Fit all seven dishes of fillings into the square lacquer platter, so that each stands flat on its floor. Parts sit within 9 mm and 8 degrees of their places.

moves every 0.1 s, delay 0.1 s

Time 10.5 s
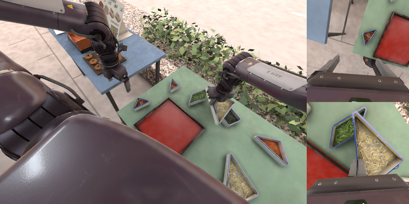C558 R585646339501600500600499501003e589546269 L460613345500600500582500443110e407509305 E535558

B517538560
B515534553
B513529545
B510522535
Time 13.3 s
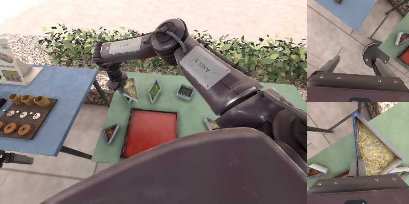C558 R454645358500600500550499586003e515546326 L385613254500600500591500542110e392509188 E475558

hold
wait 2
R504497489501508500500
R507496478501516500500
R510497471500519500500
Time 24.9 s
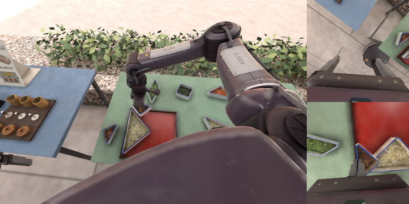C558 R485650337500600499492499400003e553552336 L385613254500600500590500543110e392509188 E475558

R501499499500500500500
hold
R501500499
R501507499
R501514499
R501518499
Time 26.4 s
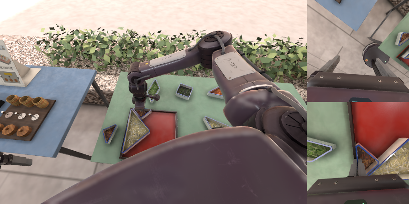C558 R486661337500600499492499400003e551558336 L385613254500600500590500543110e392509188 E475558

hold
R501500500
hold
hold
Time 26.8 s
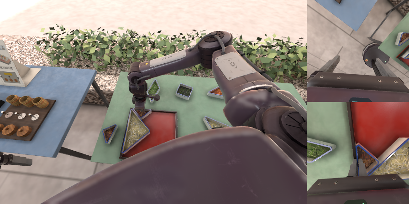C558 R486661337500600500491499400012e551558336 L385613254500600500590500543110e392509188 E475558

R501493499e499493501
R501479499
R505470501500499500500
R513470504500497500500
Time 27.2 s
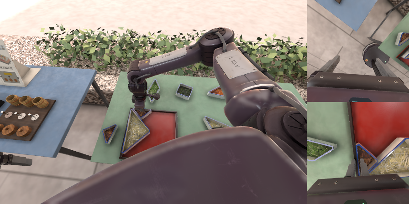C558 R486658337500600499491499400014e552555336 L385613253500600500590500543110e392508187 E475558

R523478507500496500510
R533490510500495500500
R542498513500494500500
R548500515500493500500e541493493
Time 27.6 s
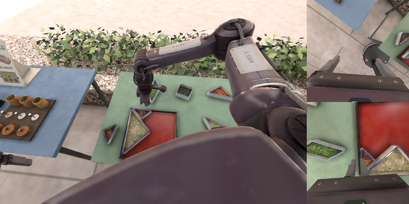C558 R495647340500600500497500400014e562549336 L385613254500600500590500543110e392508188 E475558

R550500516500493500500e541492489
R550500516500494500500e539496486
R551500516500494500500e539497484
R550500516500494500500e535497482
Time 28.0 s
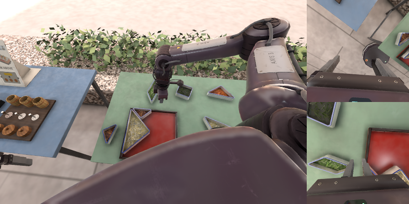C558 R516648348500600500507500400024e581547331 L385613254500600500590500543110e391509188 E475558

R550500516500494500500e533498481
R551500516500494499500e529500481
R551499517500494499500e527499481
R550500516500494500500e524500481
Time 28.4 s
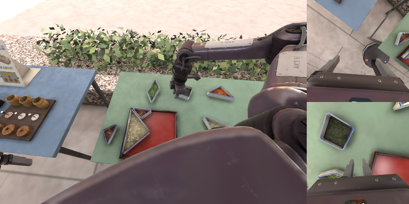C558 R538647355500600500516500401024e596546322 L385613254500600500590500543110e391508188 E475558

R550500516500494500500e521500482
R550499516501493500500
R550499516501493500500
R550500515500494499500
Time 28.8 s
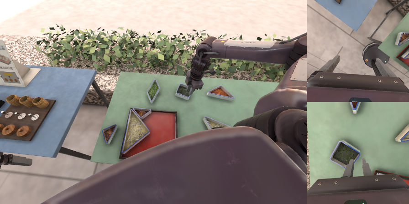C558 R560647363499600500526500403024e605547314 L384613254500600500590500543110e391509188 E475558

R550500516500494499500
R550500516500494500500
R550499516500494500500
R549499516501493500500
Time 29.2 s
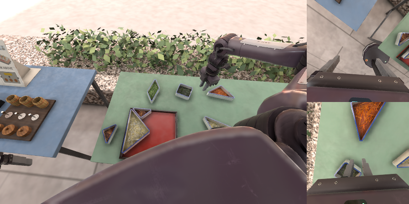C558 R582648370500600499535500406024e609548309 L384613254500600500590500543110e391509188 E475558

R547503515501493500500
R543510513500494499500
R536514511500494499500
R527514509501495500500
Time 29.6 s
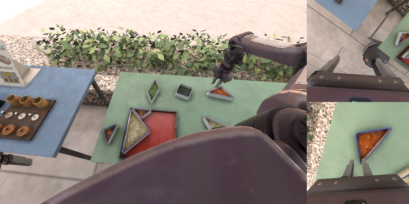C558 R603650378500600499544500410024e608549311 L384613254500600500590500543110e391509188 E475558

R517509505501497500500
R507504501
hold
hold
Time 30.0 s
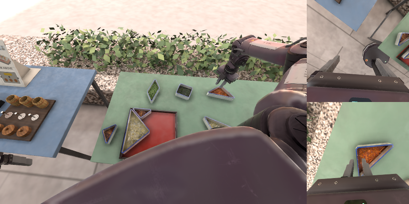C558 R611654380500600500549500413024e605551314 L384613254500600500590500543110e391509188 E475558

hold
R500499499
hold
R499499498
hold
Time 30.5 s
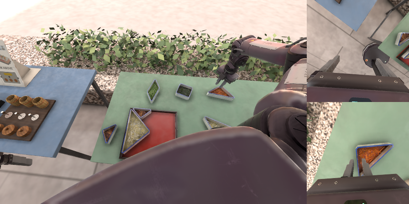C558 R611654380500600500549500413024e605551314 L384613254500600500590500543110e391509188 E475558

hold
hold
R499511500
R499521501
R499521501500499500500
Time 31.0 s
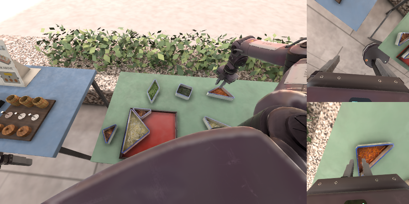C558 R611655380500600500549500413024e604551315 L384613254500600500590500543110e391509188 E475558

R500515500
R500508499
hold
hold
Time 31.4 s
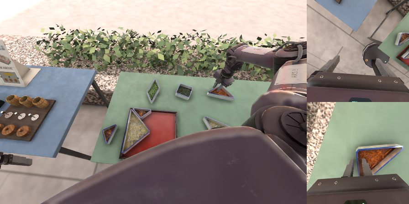C558 R610663381500600500549500413024e602554317 L384613254500600500590500543110e391509188 E475558

R499499499500500500476
hold
R500499499
hold
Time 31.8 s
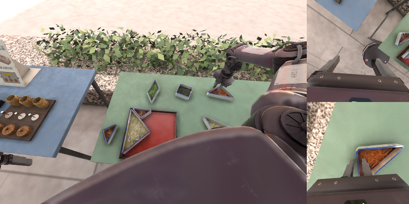C558 R610663381500600500549500413021e601554317 L384613254500600500590500543110e391509188 E475558

hold
hold
hold
hold
R500487499
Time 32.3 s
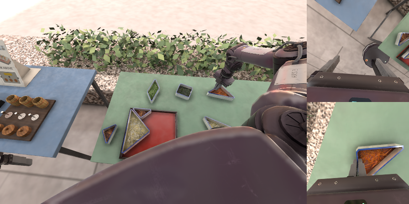C558 R610663381500600500549500413003e602554317 L384613254500600500590500543110e391509188 E475558

R499474499
R493466495500502500500
R484465490500505500500
R474471485500507500500
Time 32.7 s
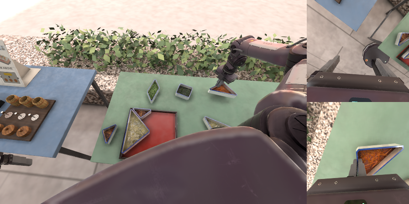C558 R609654380500600500548500412003e605551313 L384613253500600500590500543110e391509187 E475558

R466479481500508500500
R459488477499508500500
R455496475499508500500
R454499474499508500500
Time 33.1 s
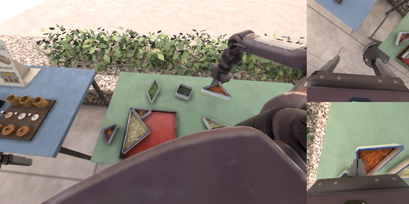C558 R592645371500600500536500407003e612549306 L384613254500600500590500543110e391509188 E475558

R454499474500508500500
R454499474500508500500e499498503
R453499474500508501500e496497508
R453499475499508501500e493498511
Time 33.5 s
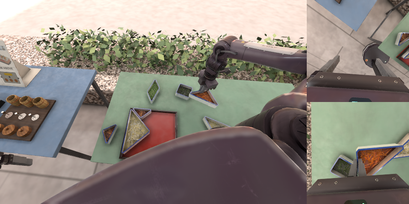C558 R572646360500600501524501403003e613549305 L384613254500600500590500543110e391509188 E475558

R454499474499508500500e490499515
R454499474499509500500e487498517
R454499474500509500500e484498520
R454499474500508500500e480498523
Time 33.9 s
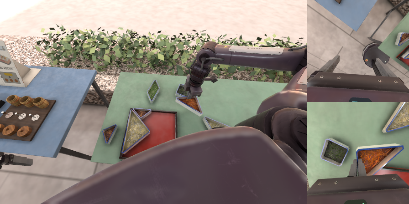C558 R551646349500600500511500401003e609549310 L384613254500600500590500543110e391509188 E475558

R455499475499508500500e475498524
R458502476499508500500e473500525 L500500499
R463506479500508500500e473503522
R471509483500507501500e477504516
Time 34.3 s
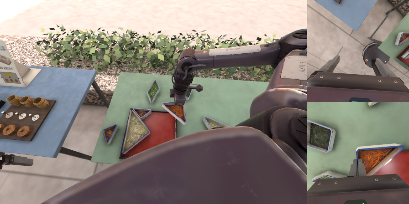C558 R532647338501600500499500400003e598548320 L384614254500600500590500543110e391509188 E475558

R479509488499506501500
R490506493
hold
hold
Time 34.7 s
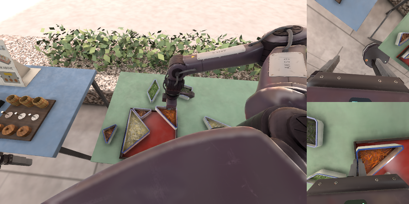C558 R525650334500600500492500400003e591549326 L384613254500600500590500543110e391509188 E475558

hold
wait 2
R501499500
hold
R501499500
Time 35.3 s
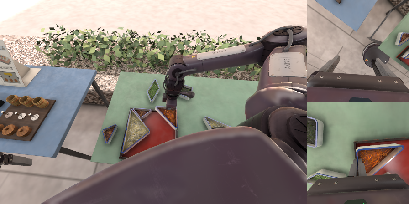C558 R525650334500600500492500400003e591549326 L384613254500600500590500543110e391509188 E475558

hold
hold
hold
R501507498
R501515498500501500500
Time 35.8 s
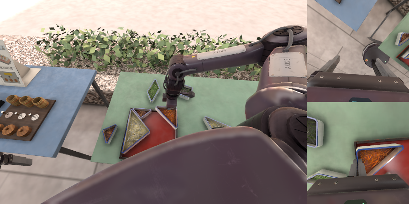C558 R525650334500600500492500400003e591549326 L384613254500600500590500543110e391509188 E475558

R501519499
R500518499
R501515499
R501511499
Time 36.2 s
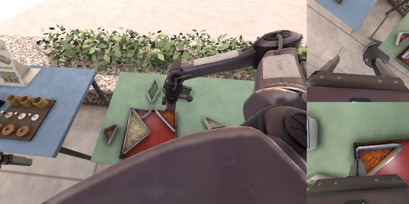C558 R525659334500600500491500400003e589552326 L384613254500600500590500543110e391509188 E475558

hold
R500501500
hold
hold
R500499500
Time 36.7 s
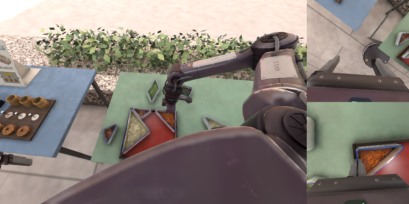C558 R525661334500600500491500400003e588554327 L384613254500600500590500543110e391509188 E475558

hold
hold
hold
R500499499
hold
hold
hold
R501500499500500500511
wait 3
